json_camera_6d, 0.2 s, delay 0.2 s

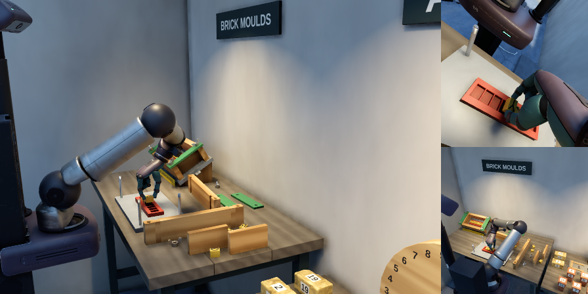R -260 177 1563, 2 98 21, -91 11 -40, 13, tips 15 27 124, 15 65 125, 7 45 63, -10 43 56, -22 42 50. Base. Camera 575, -2 -98 -22
{"arm": {"position": [-0.260, 0.177, 1.563], "rotation": [0.410, 0.186, -0.893, -0.912, 0.108, -0.397], "gripper": 0.013, "thumb": [0.015, 0.027, 0.124], "index": [0.015, 0.065, 0.125], "middle": [0.007, 0.045, 0.063], "ring": [-0.010, 0.043, 0.056], "little": [-0.022, 0.042, 0.050]}, "base": [0.000, 0.000, 0.000]}

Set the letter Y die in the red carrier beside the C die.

{"arm": {"position": [-0.261, 0.187, 1.564], "rotation": [0.418, 0.185, -0.889, -0.908, 0.108, -0.404], "gripper": 0.000, "thumb": [0.016, 0.037, 0.122], "index": [0.016, 0.057, 0.123], "middle": [0.007, 0.045, 0.063], "ring": [-0.010, 0.043, 0.056], "little": [-0.021, 0.041, 0.051]}, "base": [0.000, 0.000, 0.000]}
